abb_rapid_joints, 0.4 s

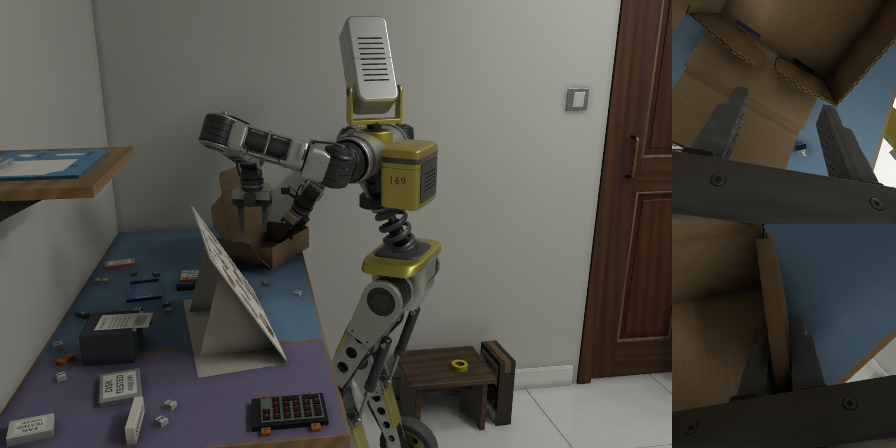R joints 84 37 -120 120 28 -70 101, 436 -134 31, 59 -1 -81, 6 -100 5, 11. L joints 112 30 -121 114 99 -64 7, 388 105 131, 2 0 -100, -93 -36 -2, 57. Torso joints 416. Base. Camera -650 1593 685, 43 -85 -29, -89 -45 -1
T_ROB_R: MoveAbsJ [83.6,37.1,-120.0,120.4,27.6,-70.0,101.2], vmax, fine, tool0;
T_ROB_R: g_MoveTo 11.0;
T_ROB_L: MoveAbsJ [111.8,29.9,-121.1,113.5,99.1,-64.4,7.5], vmax, fine, tool0;
T_ROB_L: g_MoveTo 56.8;
Set_torso [415.6];
Set_base [0.0,0.0,0.0];

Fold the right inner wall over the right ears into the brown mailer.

T_ROB_R: MoveAbsJ [85.2,36.2,-121.5,116.8,27.5,-61.9,93.5], vmax, fine, tool0;
T_ROB_R: g_MoveTo 8.0;
T_ROB_L: MoveAbsJ [120.8,39.8,-125.6,125.0,97.2,-65.0,52.4], vmax, fine, tool0;
T_ROB_L: g_MoveTo 41.8;
Set_torso [417.0];
Set_base [0.1,0.0,0.0];
